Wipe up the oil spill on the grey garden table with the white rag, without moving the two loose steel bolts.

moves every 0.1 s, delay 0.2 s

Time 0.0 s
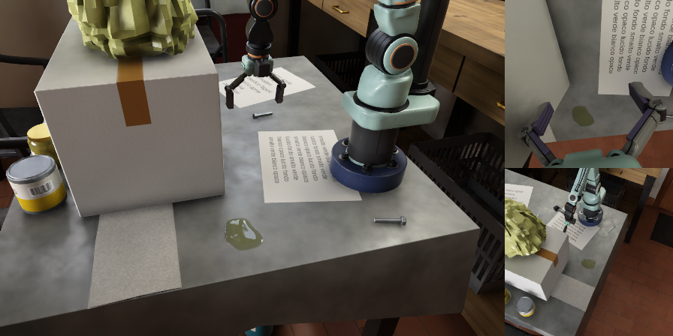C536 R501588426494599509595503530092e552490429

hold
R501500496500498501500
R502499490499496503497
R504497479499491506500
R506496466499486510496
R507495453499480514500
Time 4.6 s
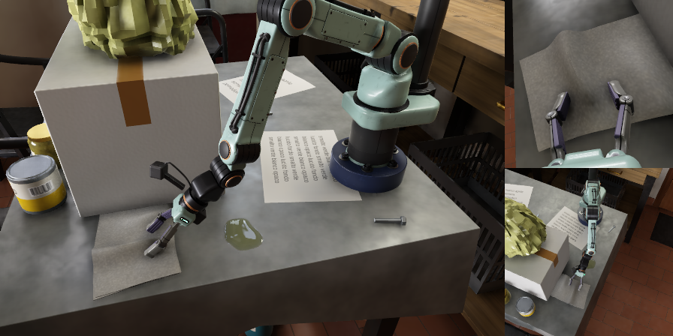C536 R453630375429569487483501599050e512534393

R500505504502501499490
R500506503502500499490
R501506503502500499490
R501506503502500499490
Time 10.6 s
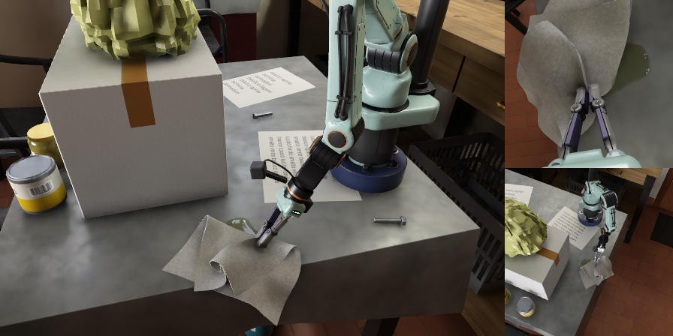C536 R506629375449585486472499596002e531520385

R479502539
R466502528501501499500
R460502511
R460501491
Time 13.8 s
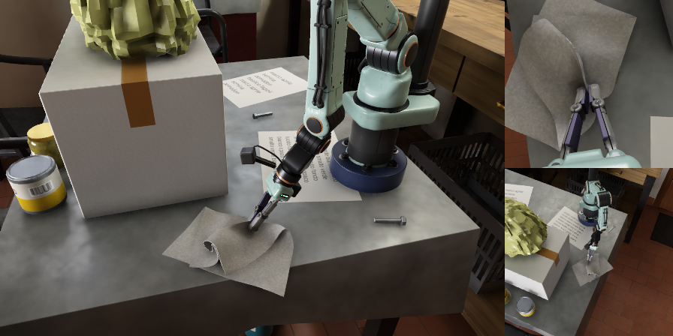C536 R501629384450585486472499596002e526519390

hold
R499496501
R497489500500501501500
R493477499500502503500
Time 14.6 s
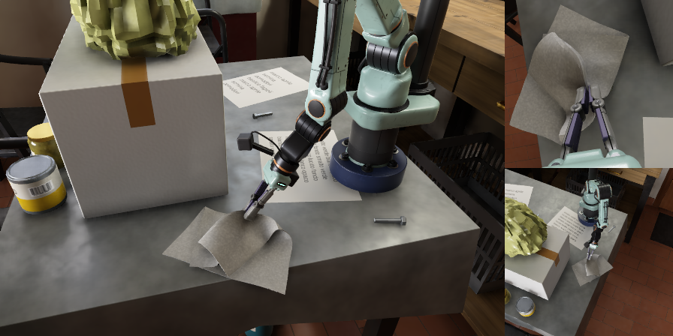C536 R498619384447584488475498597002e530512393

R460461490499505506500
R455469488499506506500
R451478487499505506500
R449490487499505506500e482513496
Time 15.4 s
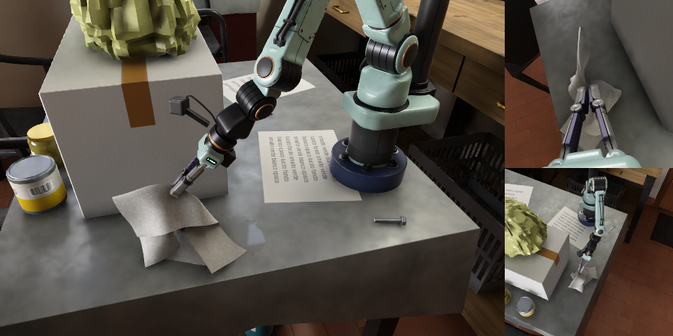C536 R466601376435576494489498599002e531506401

R459539489498505506500
R464540490499504506500
R468538491499503505500e478547487
R475533491499502503500
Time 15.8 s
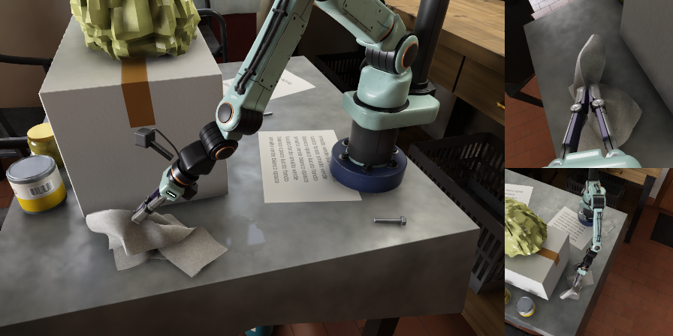C536 R450614371429571498495499600002e520521393

R480527493499501502500
R487520495
R492513497
R497507499
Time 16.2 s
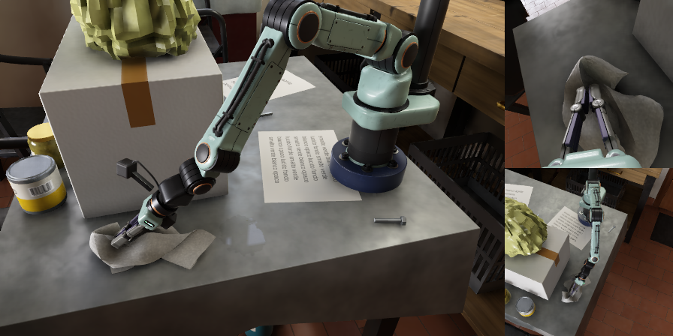C536 R441624369427568499498499600002e513537389

hold
R500502500
hold
hold
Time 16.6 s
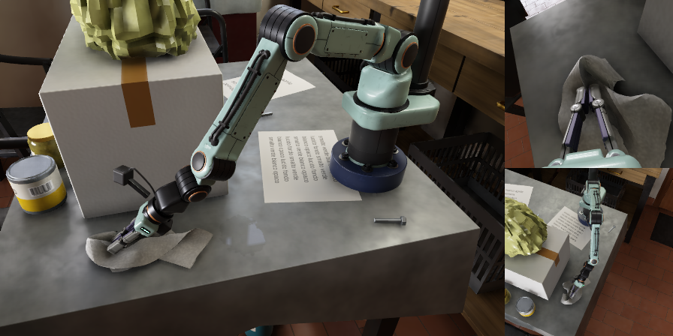C536 R439627368426567499498500600002e512541388

R501502500500500499540
R501501500500500499540
R501499500500500500540
R502494500500500500540
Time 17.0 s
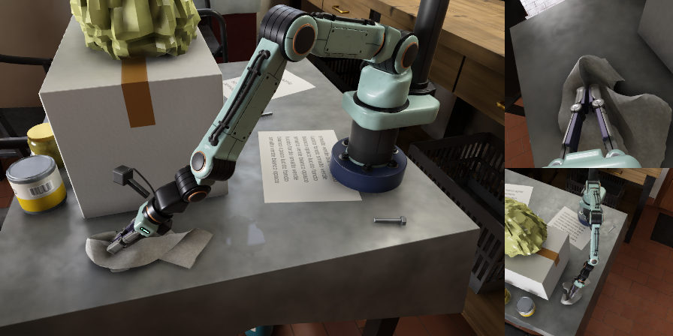C536 R439627368426568499498499600005e512541388

R507485500500500500535
R512474500500500500522
R519462500
R523454501500500500505e519456510
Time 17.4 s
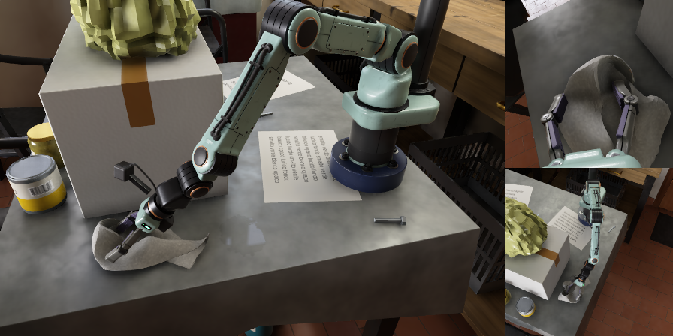C536 R441624368426568499498499600063e513538388

R526449501e523454514
R525449501
R520459500
R514471500
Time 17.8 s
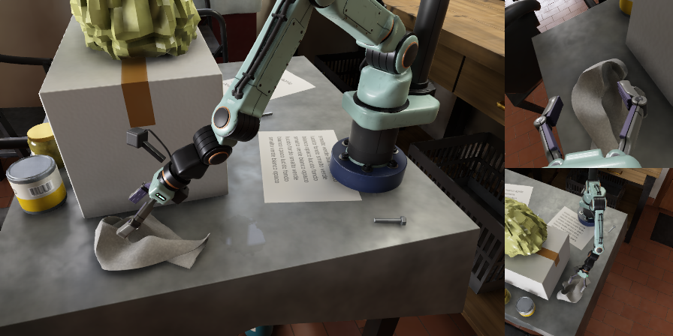C536 R449607368426568498498500600072e520523391

R508485500
R503494500500501500503
hold
R500500500500500500500
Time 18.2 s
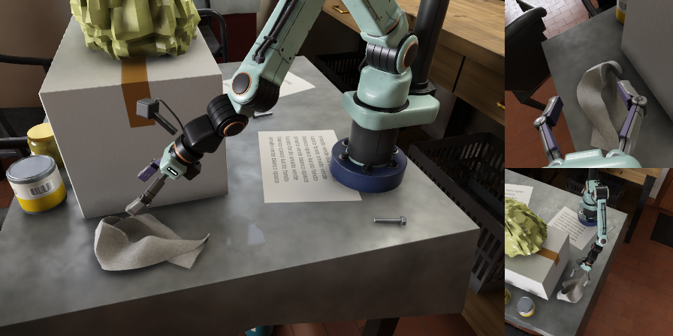C536 R454597368426568499498500600072e527513395

hold
hold
hold
hold
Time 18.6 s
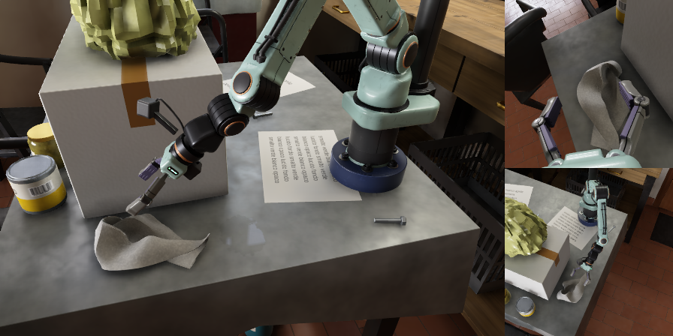C536 R454597368426568499498500600075e527513395

hold
hold
hold
hold
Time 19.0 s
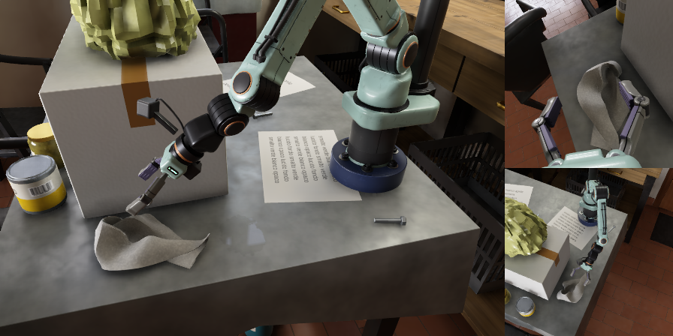C536 R454597368426568499498500600075e527513395

hold
hold
hold
hold
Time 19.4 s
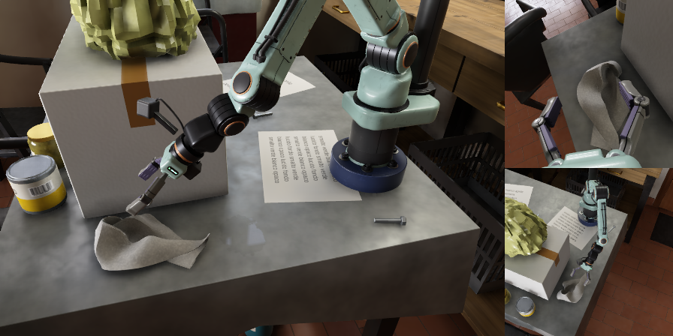C536 R454597368426568499498500600075e527513395

hold
hold
hold
hold
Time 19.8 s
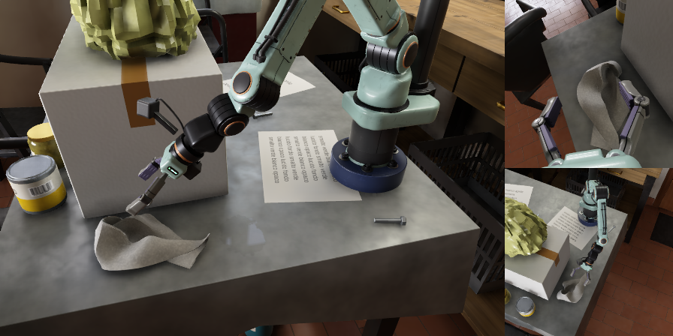C536 R454597368426568499498500600075e527513395

done
